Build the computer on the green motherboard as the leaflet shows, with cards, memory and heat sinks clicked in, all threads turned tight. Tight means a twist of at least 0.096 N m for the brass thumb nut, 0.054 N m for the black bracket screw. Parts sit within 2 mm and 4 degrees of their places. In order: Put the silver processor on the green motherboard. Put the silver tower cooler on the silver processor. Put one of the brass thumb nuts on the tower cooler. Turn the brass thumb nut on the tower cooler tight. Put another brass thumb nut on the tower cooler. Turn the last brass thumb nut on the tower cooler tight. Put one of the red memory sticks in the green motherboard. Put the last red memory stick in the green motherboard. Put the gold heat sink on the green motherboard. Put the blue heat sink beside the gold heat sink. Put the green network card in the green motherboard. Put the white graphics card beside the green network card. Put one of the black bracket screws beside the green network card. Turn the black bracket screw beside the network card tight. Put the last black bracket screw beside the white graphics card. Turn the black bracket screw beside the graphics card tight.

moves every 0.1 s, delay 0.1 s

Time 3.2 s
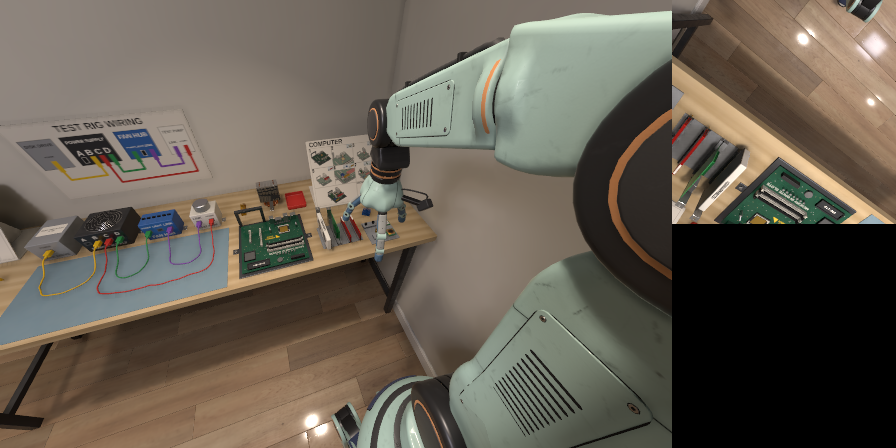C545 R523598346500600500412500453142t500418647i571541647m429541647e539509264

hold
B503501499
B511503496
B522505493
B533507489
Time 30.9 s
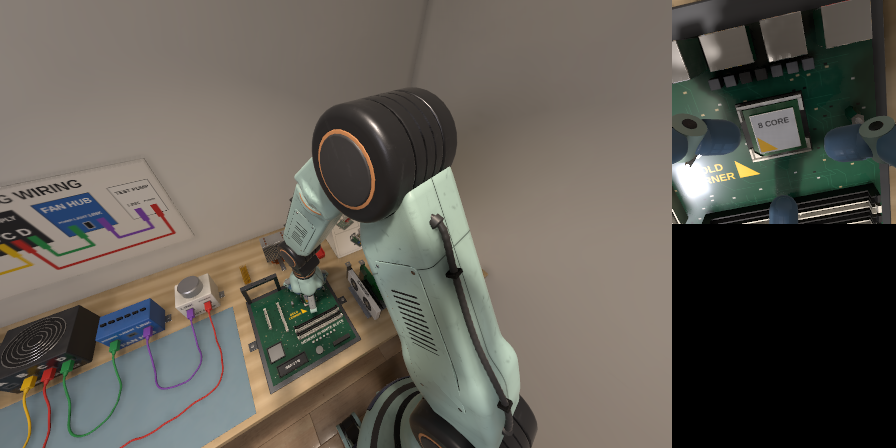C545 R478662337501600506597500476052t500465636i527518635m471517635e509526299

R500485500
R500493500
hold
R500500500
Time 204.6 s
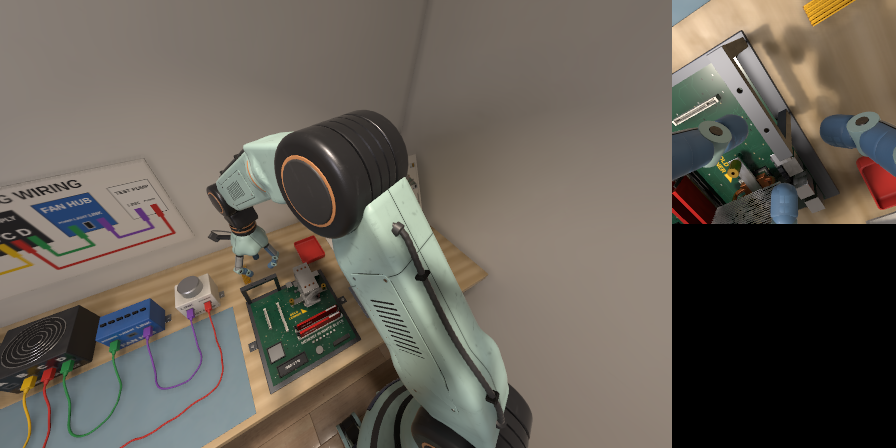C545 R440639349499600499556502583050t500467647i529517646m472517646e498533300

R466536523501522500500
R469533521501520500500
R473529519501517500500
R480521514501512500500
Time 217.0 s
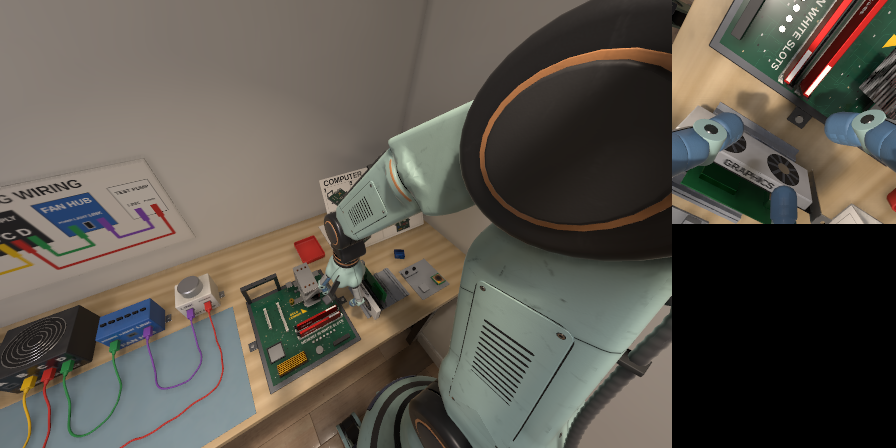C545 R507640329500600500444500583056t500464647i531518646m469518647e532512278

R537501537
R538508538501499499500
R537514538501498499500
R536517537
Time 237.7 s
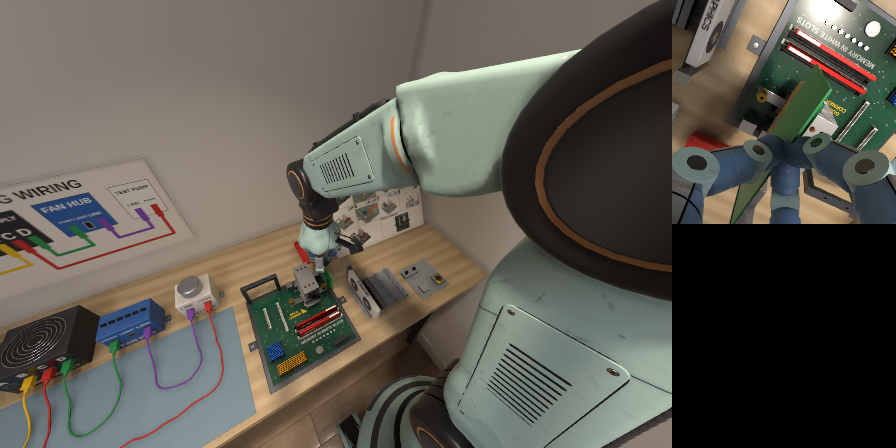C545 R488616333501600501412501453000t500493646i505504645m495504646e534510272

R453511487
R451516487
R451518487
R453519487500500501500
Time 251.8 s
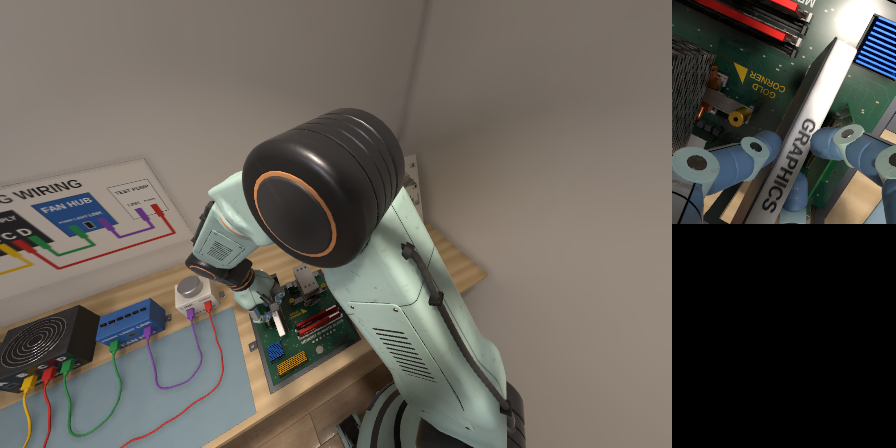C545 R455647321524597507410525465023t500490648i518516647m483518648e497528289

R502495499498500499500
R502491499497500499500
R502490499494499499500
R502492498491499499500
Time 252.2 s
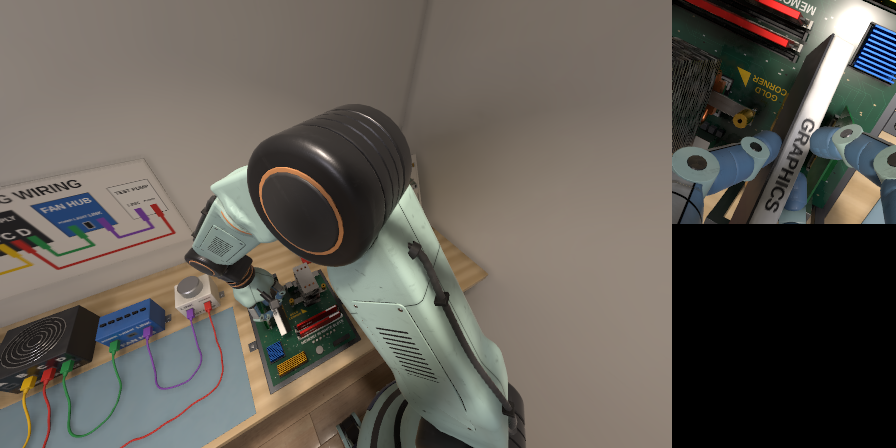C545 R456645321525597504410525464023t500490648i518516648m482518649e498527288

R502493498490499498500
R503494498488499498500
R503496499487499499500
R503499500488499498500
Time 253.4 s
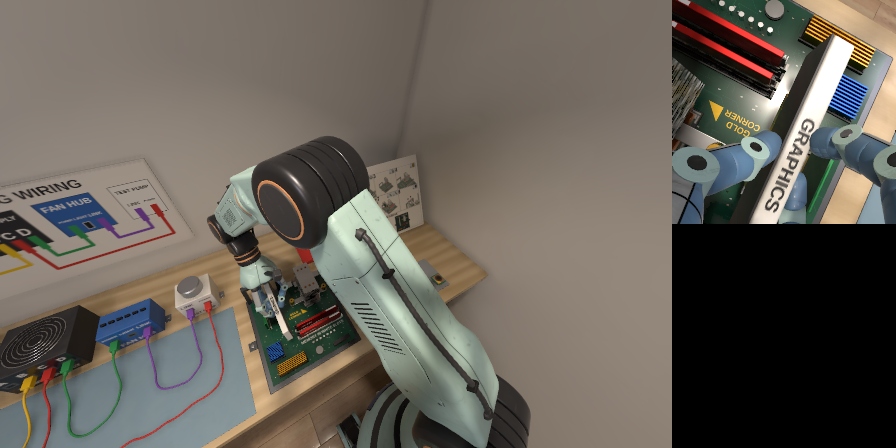C545 R458647321533587463413512452023t500490648i518516648m482517649e492540302

hold
hold
R499500501500501502500
R499501502500501503500
R499501503500502505500
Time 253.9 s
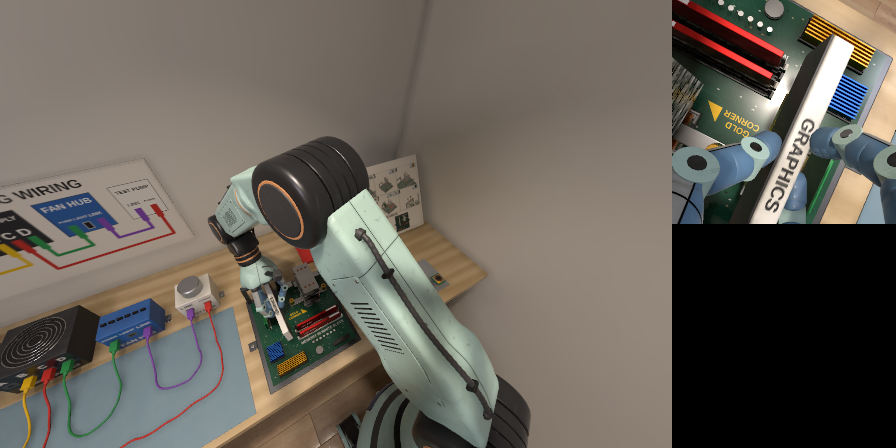C545 R458647321532587462413511452023t500490648i518516648m482517649e492539302

R498502503500503506500
R498504503500503506500
R499505503
R499504502
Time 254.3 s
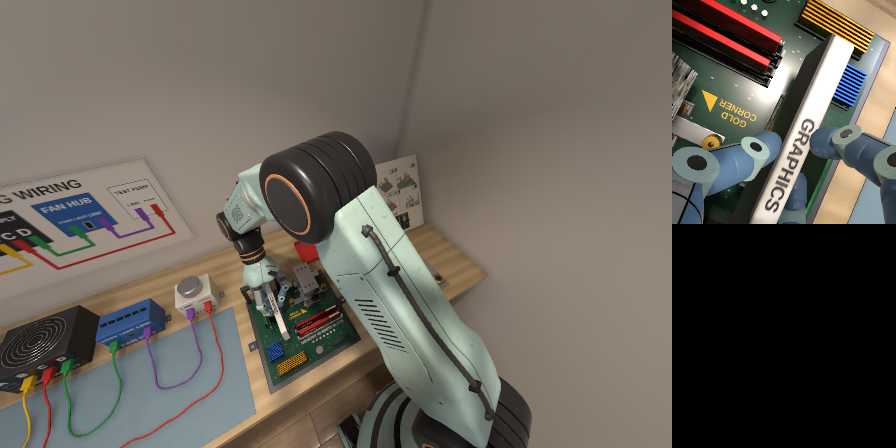C545 R457649322524589461411505455023t500490648i518516648m482517649e494538303

R499503501500500501500
R500502500
hold
hold
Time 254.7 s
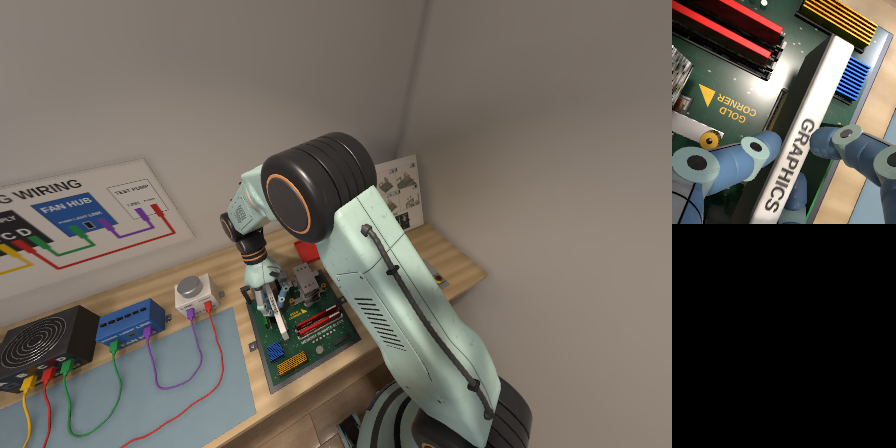C545 R456650322522589461410503456023t500490648i518516648m482517649e494539304

hold
R500501501
R500503501
R500505500
R500506500
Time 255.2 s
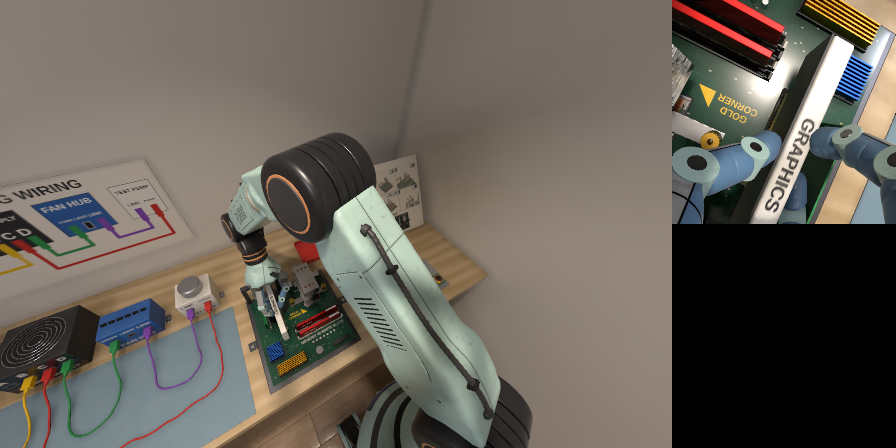C545 R456651323522589461410503456023t500490648i518516648m482517649e494539304

R501507500
R501507500
R500507500
R500507500
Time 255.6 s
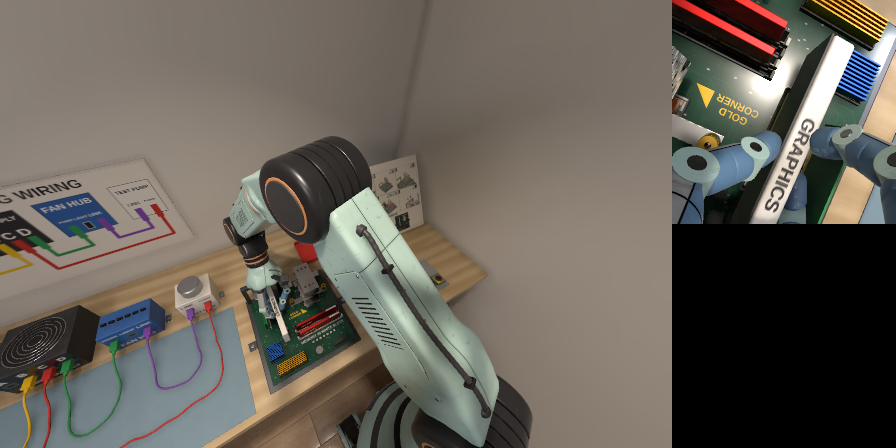C545 R457654323522589461410503456023t500490648i518516648m482518649e493540305

R501509499
R501509499i500490498m497489497
R501509500500500500500i500485496m493486496
R501508500i499482495
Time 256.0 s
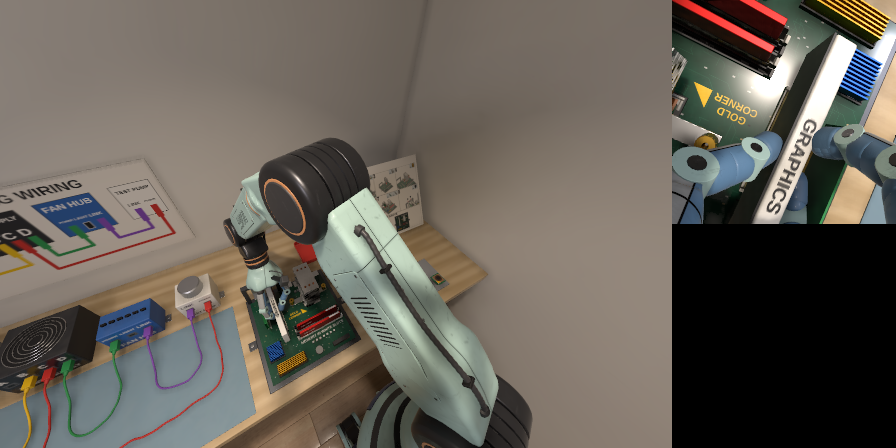C545 R456655323522589461410503456023t500491647i518517647m483518648e492541306

Ri496480495m496485496
Ri494479496m499483496
Ri495480497m501482497
R500504500
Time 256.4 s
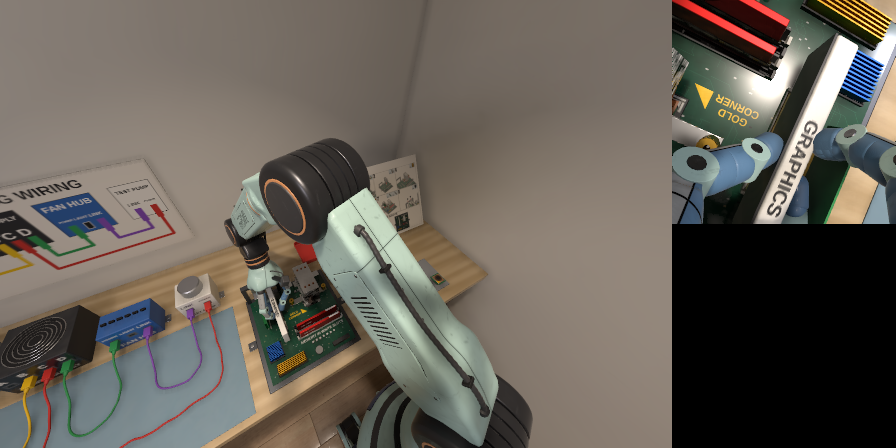C545 R457655323522589461410503456023t500491647i518517646m483518646e492541306

R499501500
R499498501
R499496501
R499496502
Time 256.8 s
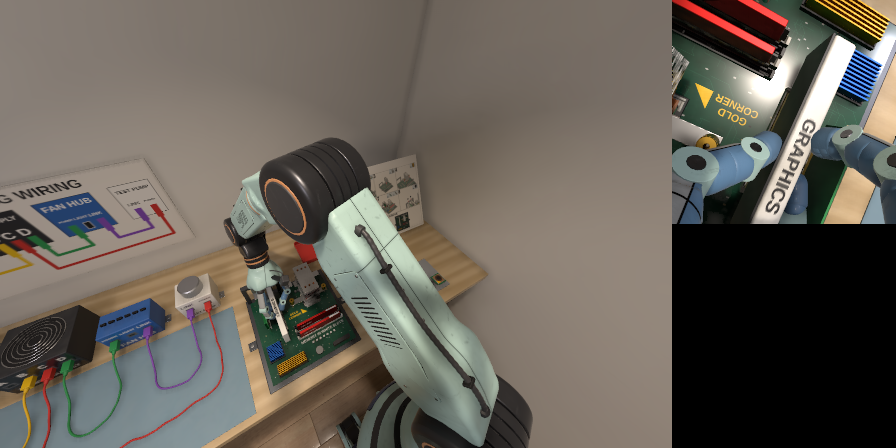C545 R457654323522589461410503456023t500490647i518516648m483518647e493541305

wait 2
R500499501t500516491i500496499m500496500
R500500500t500506498i500499500m500498500
Rt500499500i501500500m499500500
Rt500496500i503500500m497500500
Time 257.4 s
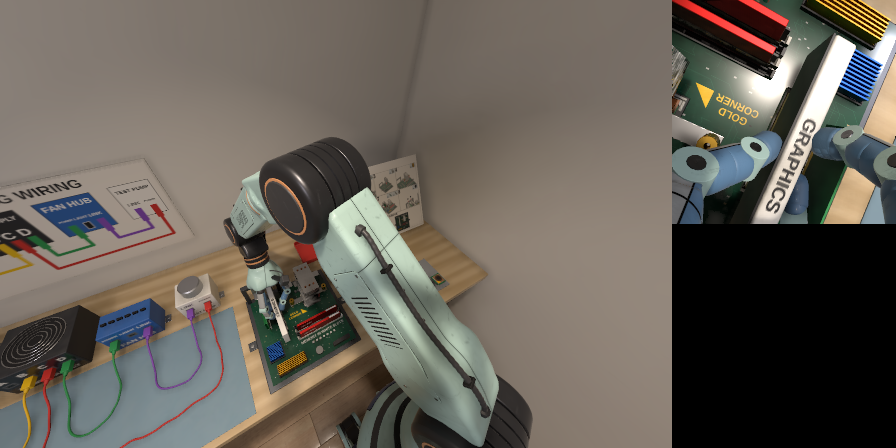C545 R457654323522589461410503456024t500490648i518517648m483519647e493541305

Rt500495500i505501500m495501500
R500499500t500481498i512502499m487503499
R500498500t500484499i510500499m486503499
R500496500t500491499i504498499m487501499
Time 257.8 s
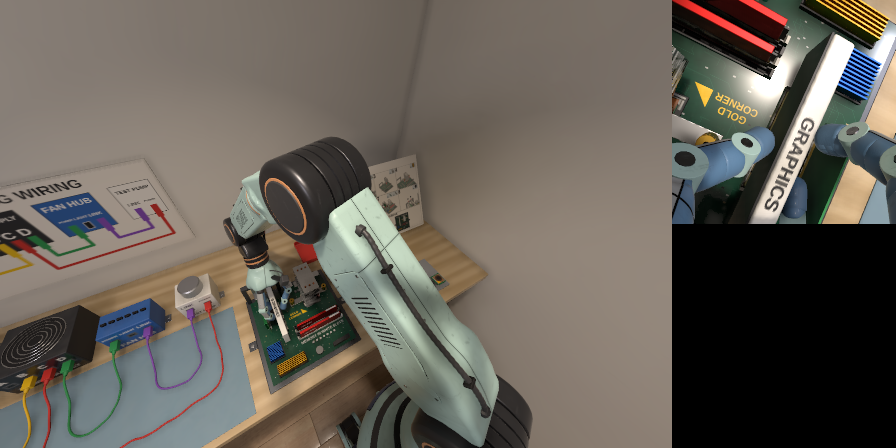C545 R456654323522589461410503456036t500481648i523518648m477520647e493541305

R500494500i497496499m490499499
R500491500
R500488500t500501500m497498500
R500487500m500498500
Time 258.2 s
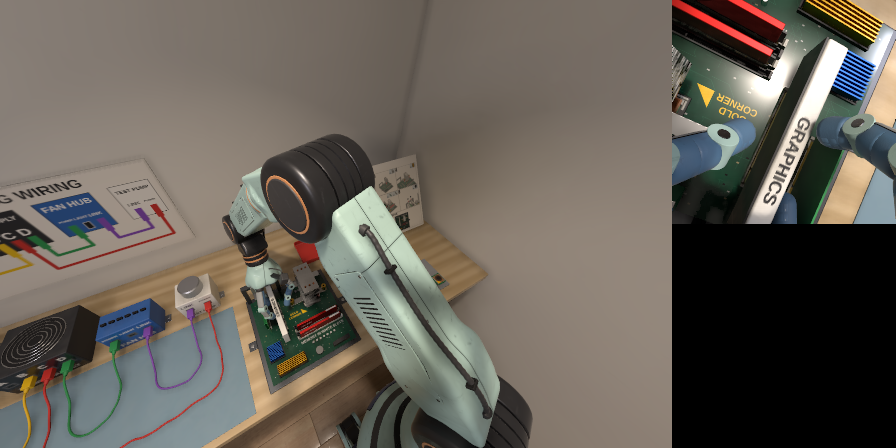C545 R457651323522590461410503456050t500472647i526515647m464520646e494539304

R500487500i499499500m502497500
R500488500m503497500
R500493500m504498500
R500498500m507498501
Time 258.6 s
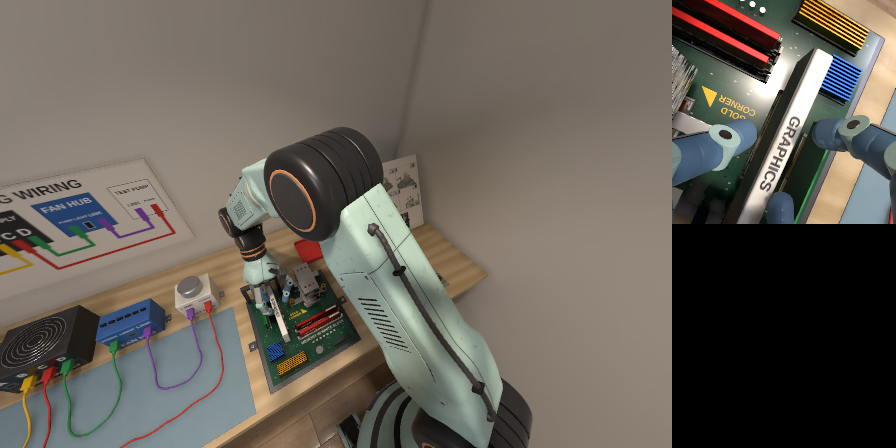C545 R456645323522590461410503456047t500472647i524514647m465517646e496536302

Rm509498501
Rm509497500
R500499500t500506500i495497500m505498500
R500496500i492495500m511494500
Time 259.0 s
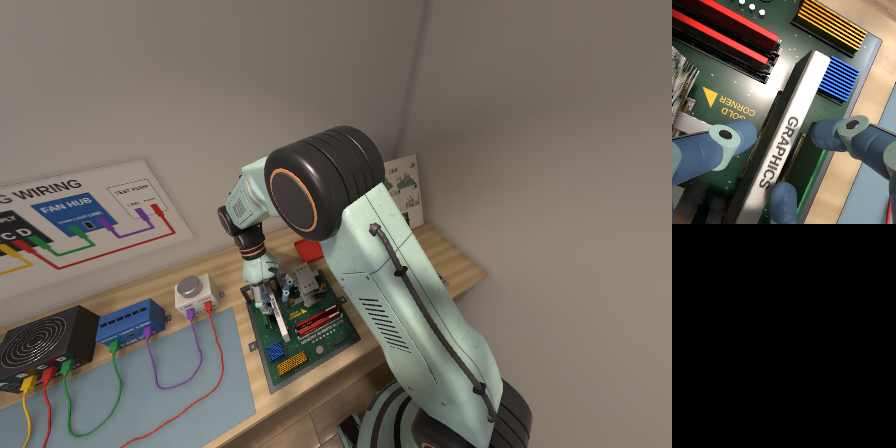C545 R457645322522590461410503456042t500472647i524514647m473515647e496536302

R500490500t500506500i496497500m510494500
R500482500t500505500i495497500m505497500
R501475501500501500500t500502499i498499499m502499499
R508473503501502500500t500509496i488493495m510494495
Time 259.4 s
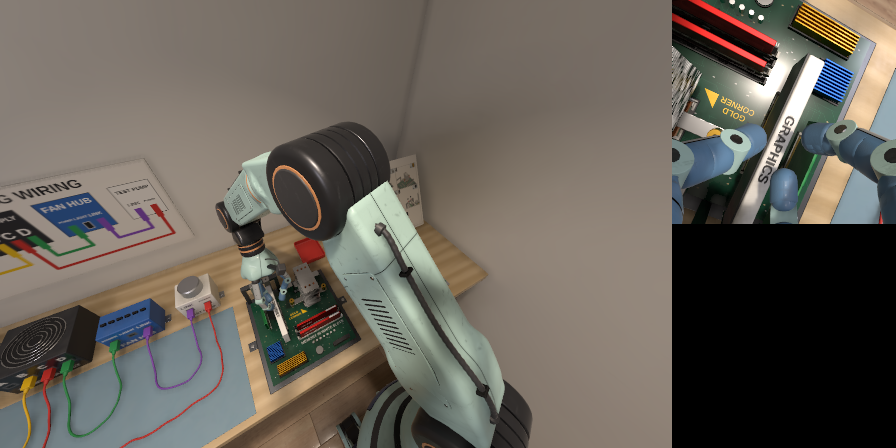C545 R457641322522590461410503456025t500480647i518510647m482510647e497534301

R517475506502504499500t500501500i499500500m501499500
R529480510504507498500t500508497i490494495m511494495
R538487514506510498500t500515492i482490488m518490488
R546491517508512498500t500497501i504502502m497502502
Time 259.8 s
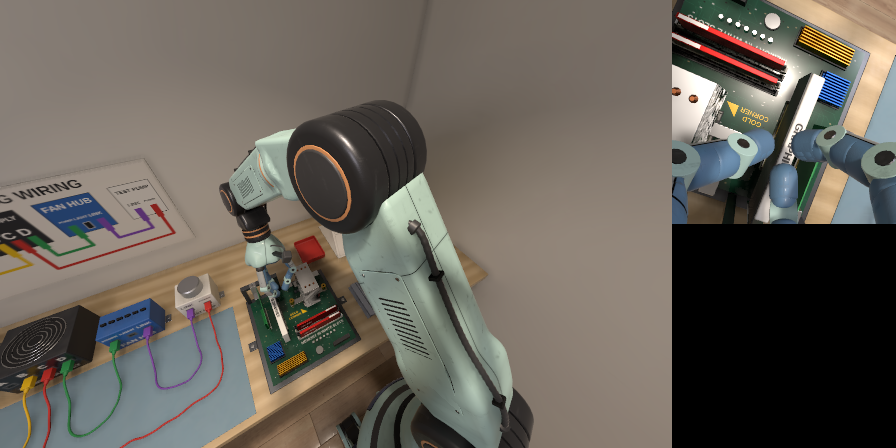C545 R464630325520591463408505462012t500485645i511507644m488507645e505528298

R550494518508512498500t500491504
R551495518508512499500
R551495518508513499500
R551495518508513499500
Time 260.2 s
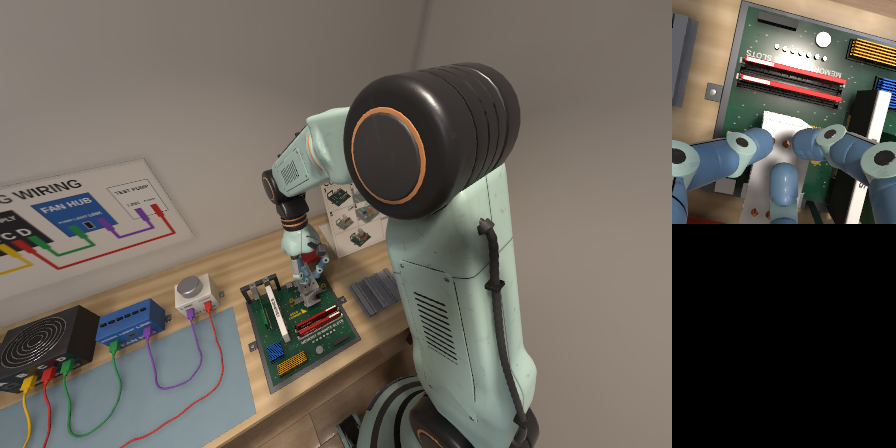C545 R487627334515595472402510483018t500482646i514508646m486508646e521519292

R550497518508513499500
R549503518507513499500
R547509517507513499500
R546517517507512499500
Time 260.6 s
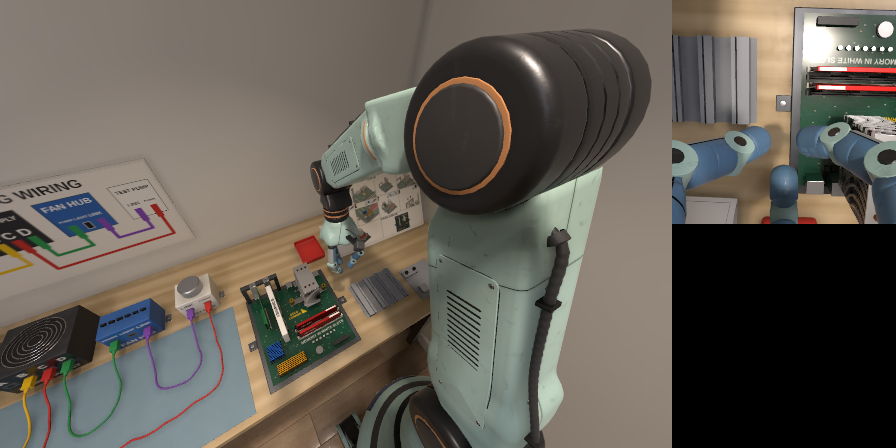C545 R506627341511597478401511502019t500482646i515508646m485509646e528516290

R544523516506512499500
R544528516506512500500
R543529516506511500500
R543529516506511500500
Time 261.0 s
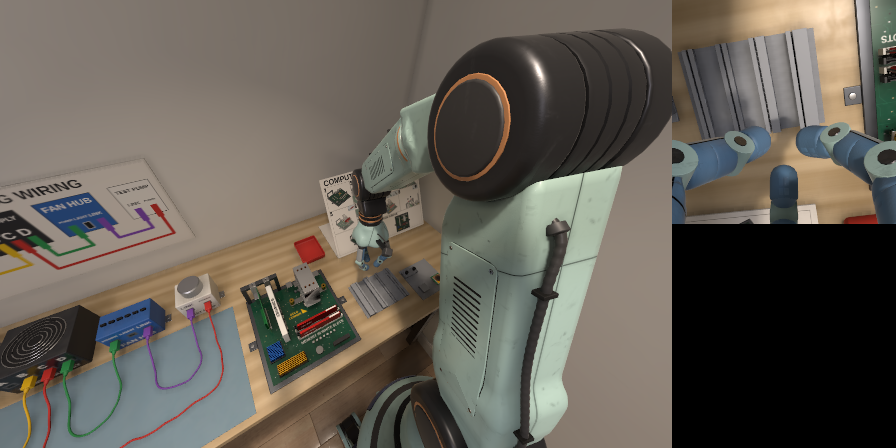C545 R526636348507599485403510521019t500482646i515508646m485509647e533517293

R543529516506512501500
R543529516506512501500
R543529515506512501500
R540527514506511501500
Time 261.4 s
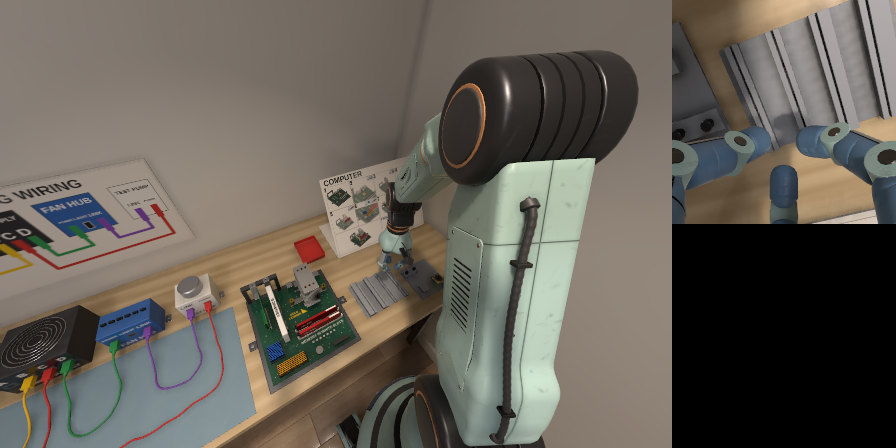C545 R545648355503600492408506539019t500482646i515508646m485509647e539521302

R535523513505509501500
R526517510504507501500
R515511506502505500500
R507505503
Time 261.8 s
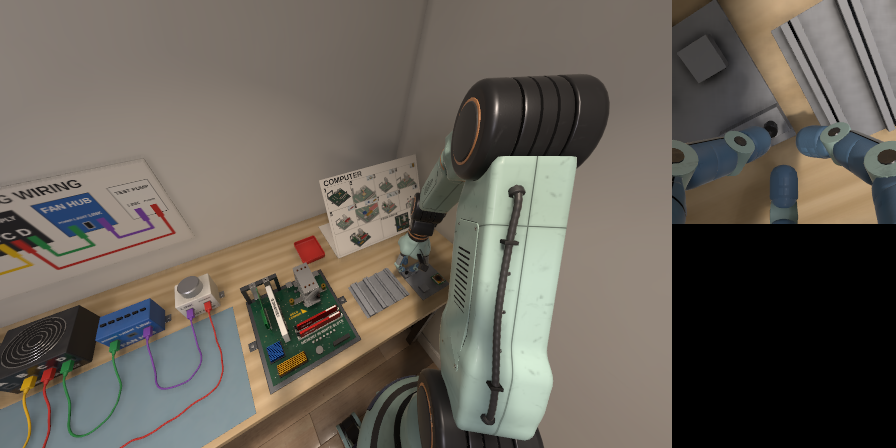C545 R559658360500600499414501551019t500482646i515508646m485509647e546526311

hold
R500500500
hold
R500501500
R500505500501500500500
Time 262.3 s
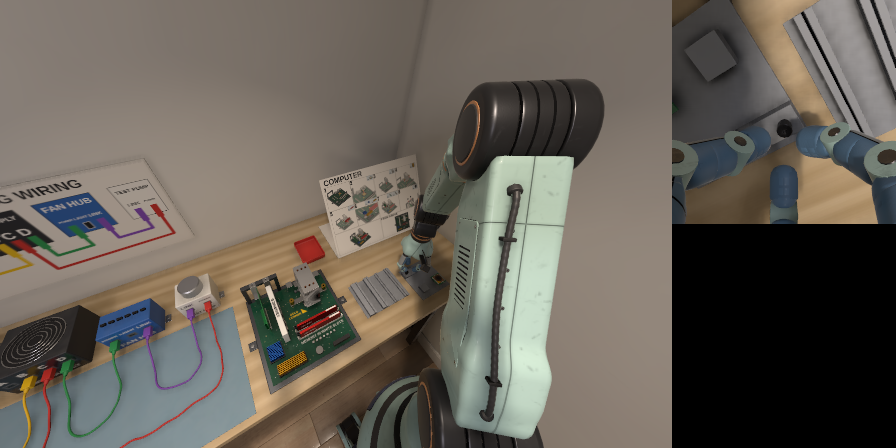C545 R561660361500600499415501553019t500482646i515508646m485509647e547527312

R499509500
R499514499
R500516499
R500512500
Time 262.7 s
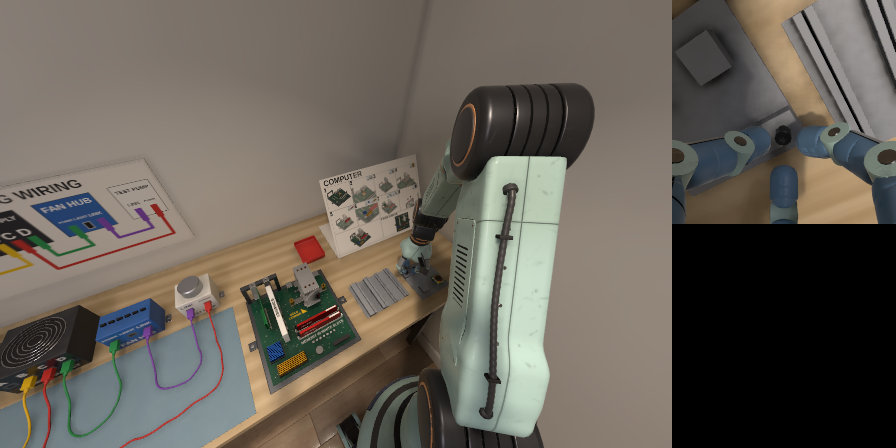C545 R561664361500600500415500553019t500482646i515508646m485509647e548530316

R500507500
hold
R500501500
hold
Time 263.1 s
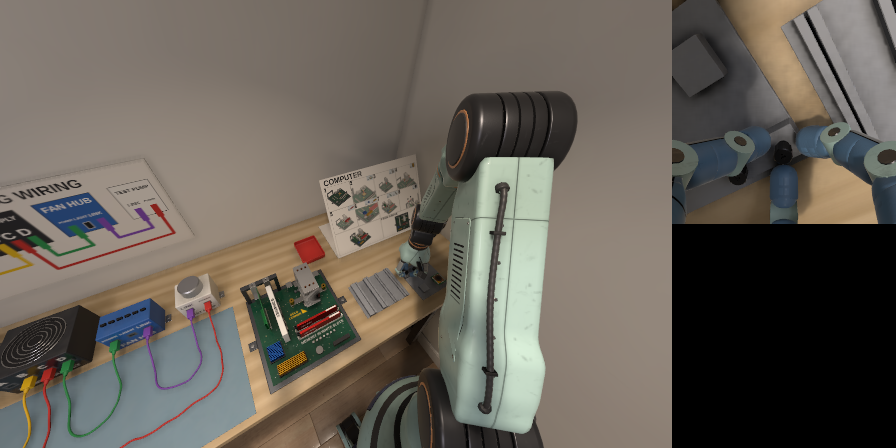C545 R561667361500600500415500553019t500482646i515508646m485509647e548531317

hold
Rt500504500i496498500m504498500
hold
Rt500504500i496498500m504498500
Rt500504500i496498500m504497500
Rt500504500i496498500m504498500
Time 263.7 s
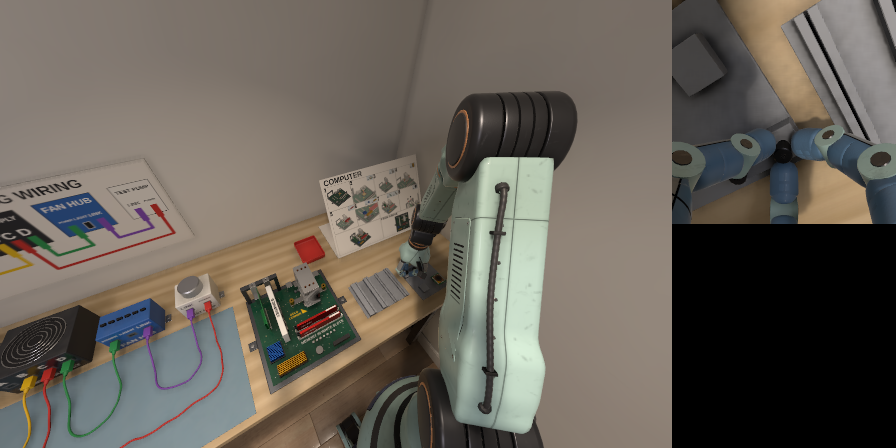C545 R561667361500600500415500553012t500486646i512507646m488507647e548531317

Rt500502499i497498498m503498498
Rt500506496i491495494m509495494
Rt500511494i485492490m515491490
Rt500512493i485492490m515491490
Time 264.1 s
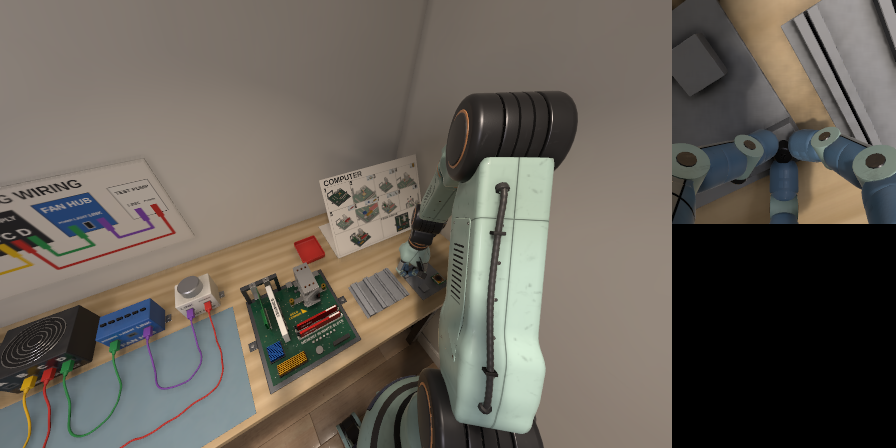C545 R561667361500600500415500553008t500487646i510506646m490506646e548531317

Rt500511494i486492491
hold
hold
R500497500
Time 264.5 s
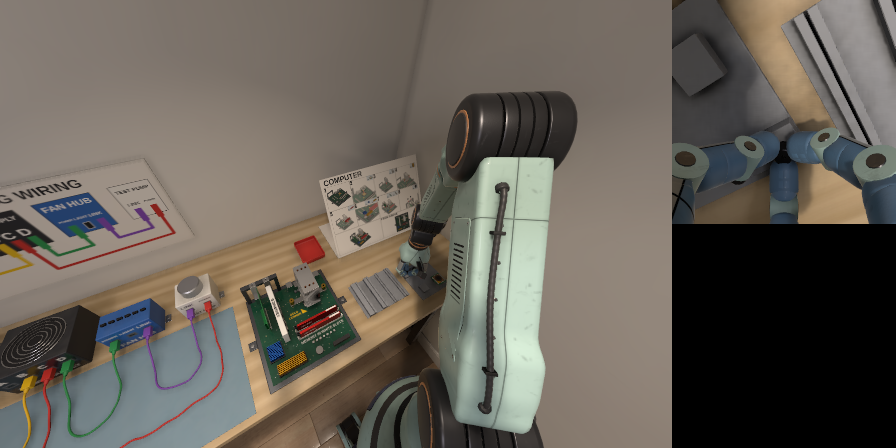C545 R561667361500600500415500553006t500488646i509505645m490506646e548531317

R500493500500499500500
R499485500
R496478499500497500500
R487474497500492501500
